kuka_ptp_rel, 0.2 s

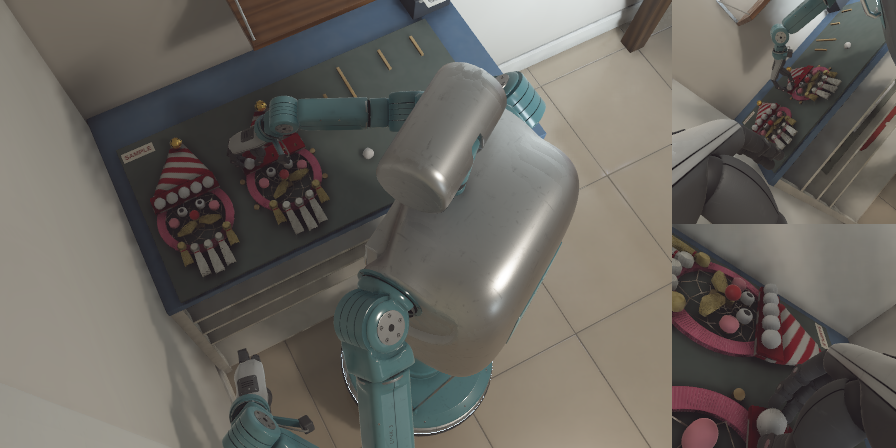R joints 44 7 -44 65 28 -54 4, 575 -47 49, 0 0 -100, 86 52 0, 22, tips 15 28 124, 24 65 125, 6 63 125. L joints -41 34 78 140 102 -98 -37, 179 410 281, 0 0 -100, -77 64 0, 96, tips 15 12 123, 21 -106 124, 4 -106 125. Torso joints 367. Base. Camera -78 497 1553, 23 -32 -92, -84 -55 -2

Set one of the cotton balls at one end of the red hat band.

R: PTP_REL {A1 -0.02, A2 0.02, A3 0.00, A4 0.05, A5 -0.01, A6 -0.02, A7 0.01}
R: GRIP(24.6)
R: SET_thumb({thumb_x -0.1, thumb_y -1.8, thumb_z 0.1})
R: SET_index({index_x 0.2, index_y 3.3, index_z -0.1})
R: SET_middle({middle_x 0.0, middle_y 3.3, middle_z 0.0})
